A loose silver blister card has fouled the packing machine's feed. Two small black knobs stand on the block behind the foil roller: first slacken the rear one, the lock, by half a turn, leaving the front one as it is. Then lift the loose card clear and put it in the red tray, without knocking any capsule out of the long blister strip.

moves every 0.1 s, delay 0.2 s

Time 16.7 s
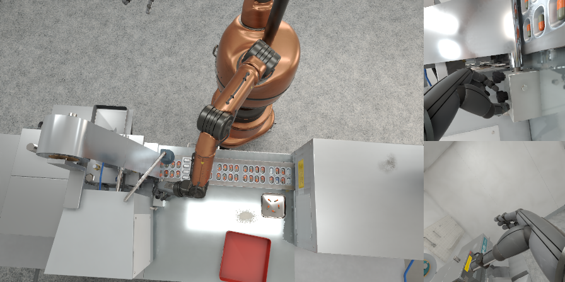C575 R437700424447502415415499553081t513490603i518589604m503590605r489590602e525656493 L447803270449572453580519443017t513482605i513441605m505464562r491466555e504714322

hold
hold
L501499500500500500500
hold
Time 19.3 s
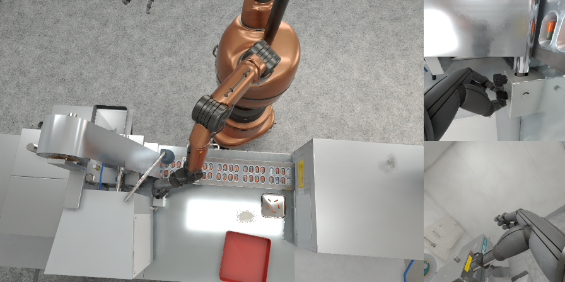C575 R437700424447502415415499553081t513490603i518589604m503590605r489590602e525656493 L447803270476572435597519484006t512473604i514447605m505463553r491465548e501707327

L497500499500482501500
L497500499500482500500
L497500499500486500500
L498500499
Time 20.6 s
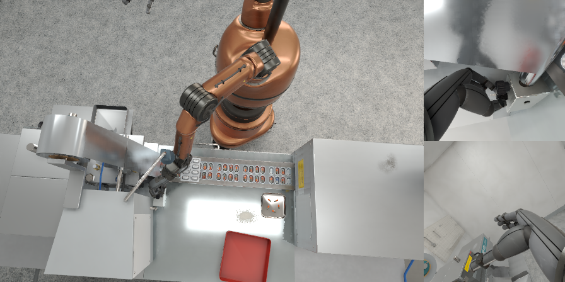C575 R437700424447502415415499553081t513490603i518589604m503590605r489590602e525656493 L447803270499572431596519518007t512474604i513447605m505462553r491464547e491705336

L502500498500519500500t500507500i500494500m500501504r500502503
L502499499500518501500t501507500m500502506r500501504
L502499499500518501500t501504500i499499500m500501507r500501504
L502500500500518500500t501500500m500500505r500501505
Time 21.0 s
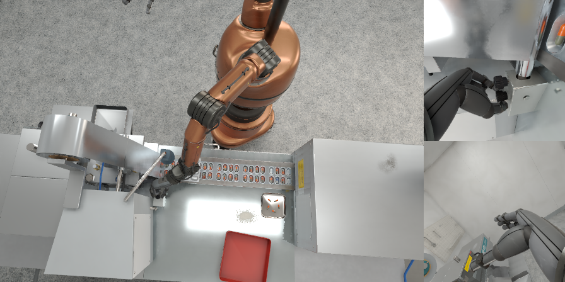C575 R437700424447502415415499553081t513490603i518589604m503590605r489590602e525656493 L447803269481572433598519493015t512480604i514441605m505463554r491465548e498706330

L503500499500518500500m500499504
L502499499500518500500m500500502r500501504
L502499499500518500500m500500502
L502500499500518500500
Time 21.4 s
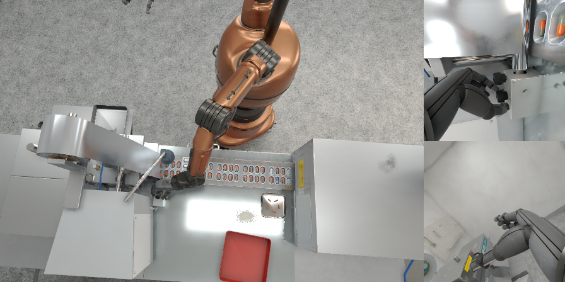C575 R437700424447502415415499553081t513490603i518589604m503590605r489590602e525656493 L447803269464572441592519466017t513481604i513440605m505464561r491466554e503708324

L502501499500518500500
L502500499500518500500
L502500499500517500500
L501500500500510500500
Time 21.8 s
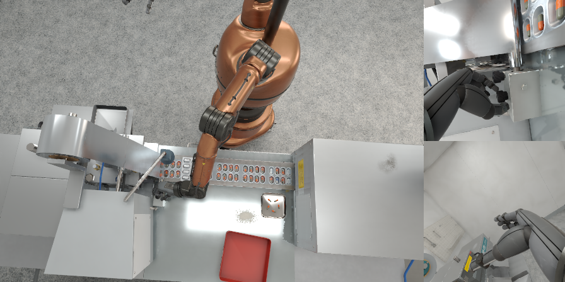C575 R437700424447502415415499553081t513490603i518589604m503590605r489590602e525656493 L447803269449572453580519443016t513481604i513440605m505464562r491466556e506714321

hold
L500499500
hold
Lt500496500i500505500
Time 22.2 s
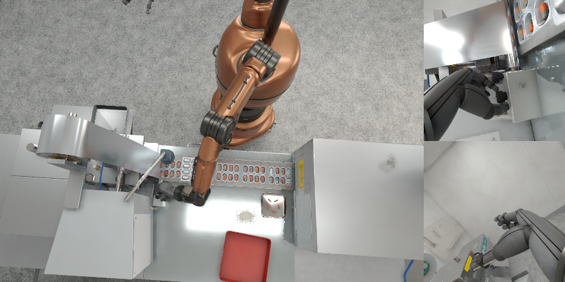C575 R437700424447502415415499553081t513490603i518589604m503590605r489590602e525656493 L447803270443572460572519433016t513481604i513440605m505464562r491466556e507719320

hold
Li500505500
Lt500497500i500505500
Lt500497501i500500499
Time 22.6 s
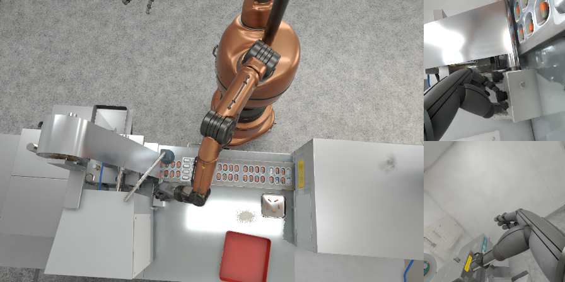C575 R437700424447502415415499553081t513490603i518589604m503590605r489590602e525656493 L447803269443572460572519433011t513478604i513444605m505464562r491466556e507719319

Li500499500
Lt500494498i501509497r500500499
Lt502480492i504525491m500500498r500500498
Lt503474489i506530487m500500497
Lt503475489i505528487r500500497
L500499500499499500500t503474489i505528487m500500497
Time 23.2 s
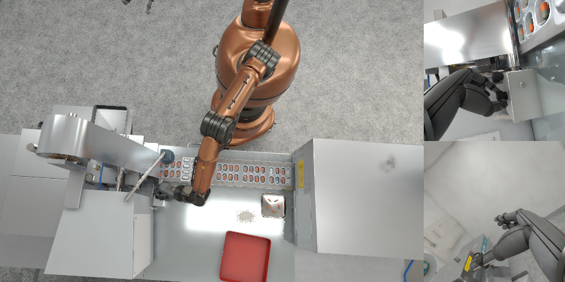C575 R437700424447502415415499553081t513490603i518589604m503590605r489590602e525656493 L447803270443572460572519433007t513475604i513447605m505464561r491466554e507719319

L499499500499493500500t503471487i506529485m500500497r500500498
L499499500500486500500i505530484r500500498
L499499501500483500500t504468483i506533481m500500497r500500498
L498499500500483500500t505466482i507534480r500500498
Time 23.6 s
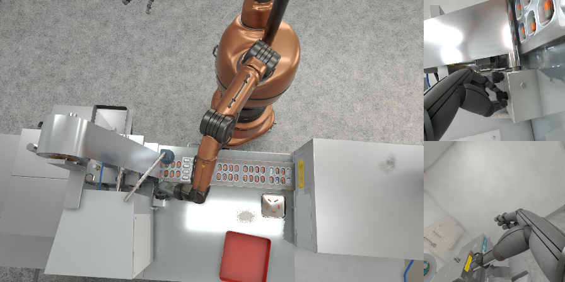C575 R437700424447502415415499553081t513490603i518589604m503590605r489590602e525656493 L447803270447572455577519439006t513475604i514448605m505464558r491466552e507717320

L498499500500483500500t505465481i507535479m500500497r500499498
L498499500500482500500r500499498
L498499500500482501500m500499498r500499498
L498499500500483501500
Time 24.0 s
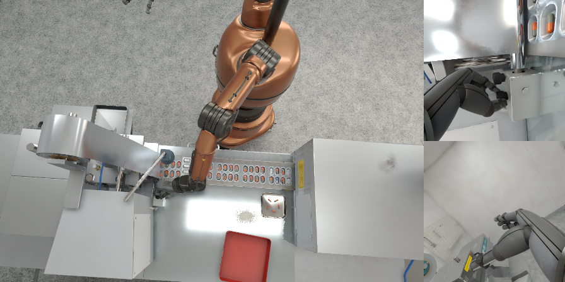C575 R437700424447502415415499553081t513490603i518589604m503590605r489590602e525656493 L447803270460572443590518461006t513474604i513448605m505463555r491466549e505710323

L498499499500483500500
L498499499500483500500r500499499
L498499499500483500500
L498499499500483500500
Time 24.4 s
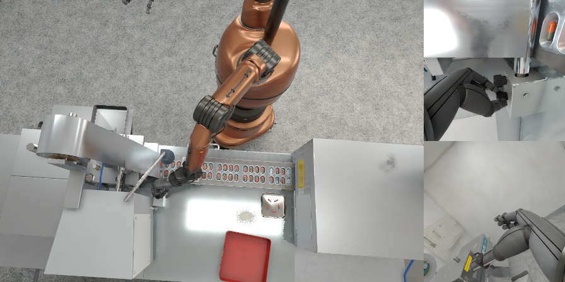C575 R437700424447502415415499553081t513490603i518589604m503590605r489590602e525656493 L447803270475572435597519483006t513474604i513448605m505463553r491465548e502706326

L499499499500489501500
hold
hold
Lt506471488i505527487
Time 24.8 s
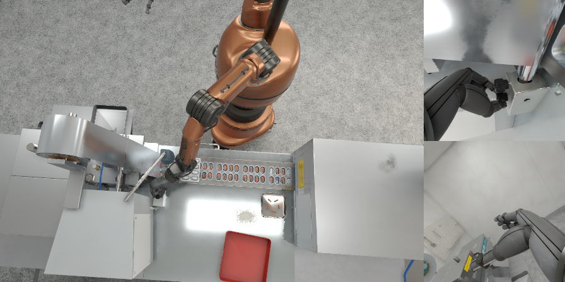C575 R437700424447502415415499553081t513490603i518589604m503590605r489590602e525656493 L446803270489572431598519504006t511475604i513449605m505463553r491464547e497705331

Lt502490497i502510497
Lt500501500i500499500
Lt500503500i500497500
Lt500504500i499495500
Lt501507500i499492500m500501504r500501504
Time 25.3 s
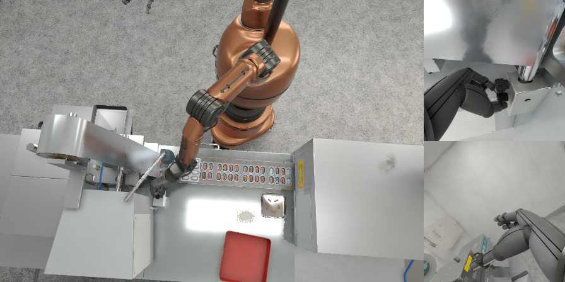C575 R437700424447502415415499553081t513490603i518589604m503590605r489590602e525656493 L446803270489572431598519504010t511477604i514447605m505463553r491464547e497705331

Lt501505500i499492500m500500505r500502505
Lt501502500i499496500m500500505r500502506
L501499501i499500500m500500505r500501504
L508495502500502500500i500502500m500500504r500500503
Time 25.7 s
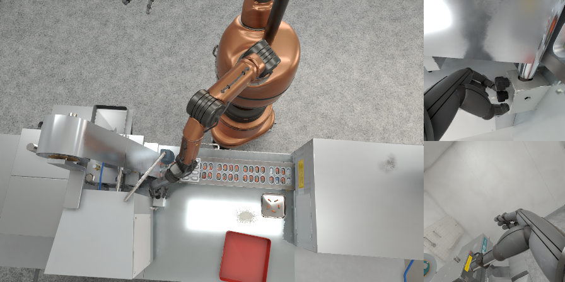C575 R437700424447502415415499553081t513490603i518589604m503590605r489590602e525656492 L447803269489572431598519505019t512483604i513439605m505463557r491466551e497705331

L517491503500503500500i500501500m500500502r500500502
L528491505501501500500t500499500m500500502
L536494507502497501500
L535495512506488504500
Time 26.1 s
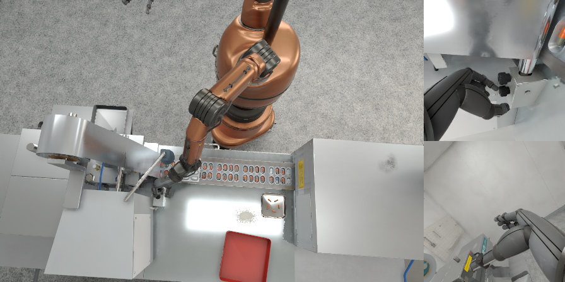C575 R437700424447502415415499553081t513490603i518589604m503590605r489590602e525656493 L452800271488572432598519502018t512482604i512439605m505463561r491466555e499702330

L532496518510480506500
L527496520511477506500
L522497520511477507500
L518498522510477508500
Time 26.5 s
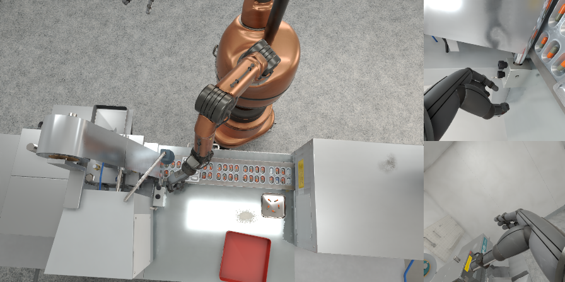C575 R437700424447502415415499553081t513490603i518589604m503590605r489590602e525656493 L467798277497578438594524525017t512481604i513439605m505463562r491466555e504695330

L517499523509476509500
L514499526508476511500
L513501528506477512500
L511502529505477512500
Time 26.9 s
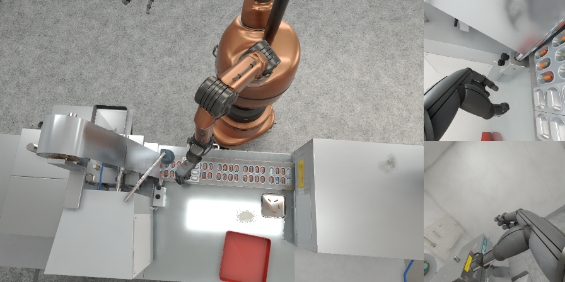C575 R437700424447502415415499553081t513490603i518589604m503590605r489590602e525656493 L476798287506587451574529560017t512481604i513439605m505463562r491466555e504689334

L510502530504477513500
L509503532503477514500
L508503533502477514500
L507503533501478514500
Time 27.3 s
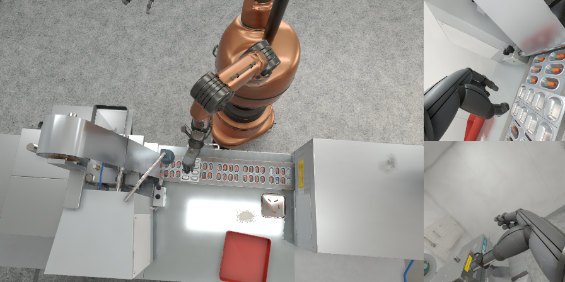C575 R437700424447502415415499553081t513490603i518589604m503590605r489590602e525656493 L481799301504591459542535584017t512481604i513439605m505463562r491466555e501689336

L506503531500480513500
L504503519500488507500
L501501506500496502500
hold
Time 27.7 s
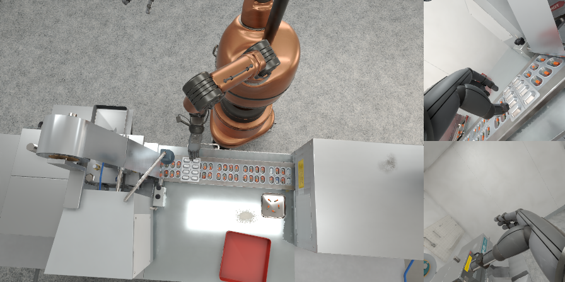C575 R437700424447502415415499553081t513490603i518589604m503590605r489590602e525656493 L483800314498592460507540592017t512481604i513439605m505463562r491466555e495693339

hold
hold
Lt500503501i500496501m500500504
Lt500512502i500487502m499496519
Lt500522501i503479501m498478537
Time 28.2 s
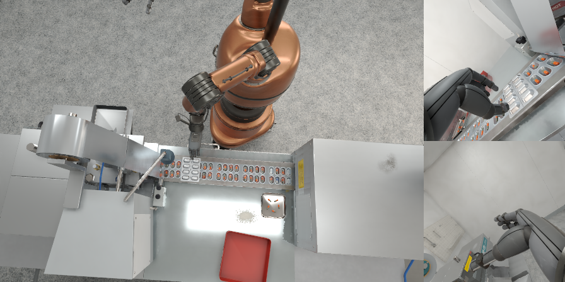C575 R437700424447502415415499553081t513490603i518589604m503590605r489590602e525656493 L483800315498592460505540592017t512481604i513439605m505463562r491466555e494694340

Lt500525498i506478498m499454538
Lt501518497i507484497m499455524
Lm502466508
Lm502484500
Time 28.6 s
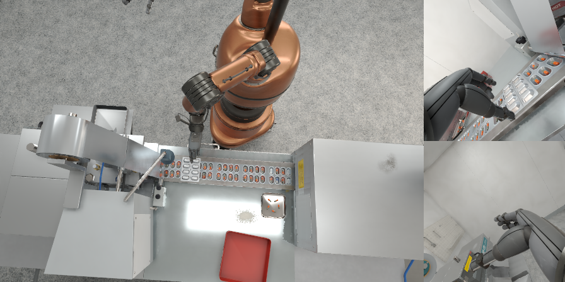C575 R437700424447502415415499553081t513490603i518589604m503590605r489590602e525656493 L483800314498592460505540592055t512501606i515419607m503446598r491466555e494694340

hold
hold
L501504499t499488501i500508501m500508500
L502508498t500484501i500512501m500512500
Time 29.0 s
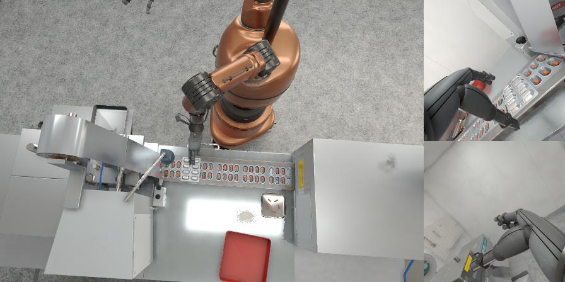C575 R437700424447502415415499553081t513490603i518589604m503590605r489590602e525656493 L483800314498592460505540592080t513510603i520411604m505412606r491466555e494694340

L503510497i500513501m500512500
L503510497500501501500t500489500i500511500m500512500
L503510498t500489500i500511500m500512500
L504510498500501500500t500493500i500510500m500512500
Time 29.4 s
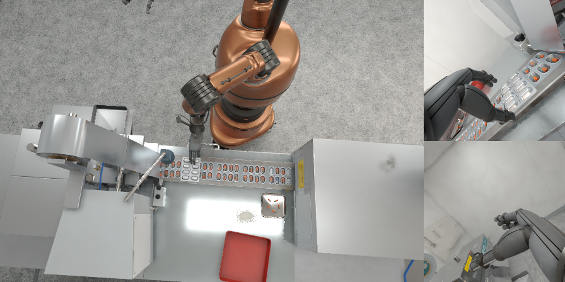C575 R437700424447502415415499553081t513490603i518589604m503590605r489590602e525656493 L484803314498592460505540592061t513496605i520422606m505422605r491466555e493697339

L503510497t500494500i500504500m500505500
L502510498t499500500m500501500
L502510499t500492499i500504499m500503499
L502510499t500499500i500503500m500502500
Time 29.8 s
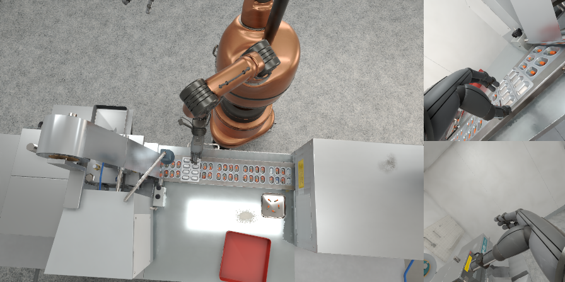C575 R437700424447502415415499553081t513490603i518589604m503590605r489590602e525656493 L486808313497592461506540592040t513487605i520434606m505434605r491466555e492702338

L501509499t501493499i500505499m500505499
L500507500t500502500i501500500m500500501
L500506500i500499500
L500506500t500504500m500499500e500506497
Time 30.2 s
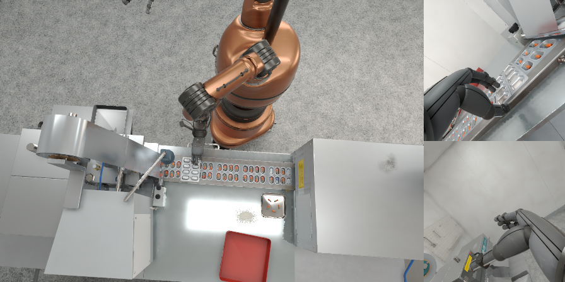C575 R437700424447502415415499553081t513490603i518589604m503590605r489590602e525656493 L486812312497592461506540592034t513483604i520437605m505436605r491466555e490706337

L500504500e501506497
L500502500
L500502501
Lt500502501
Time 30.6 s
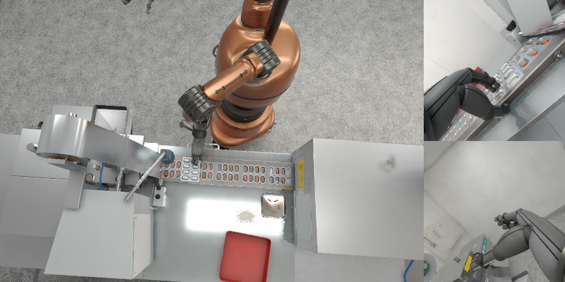C575 R437700424447502415415499553081t513490603i518589604m503590605r489590602e525656493 L486814312497592460506540592035t513484604i520436605m505436605r491466555e490709336

L500502503
L500502504
L500501505t499505501
L501501507t499507501
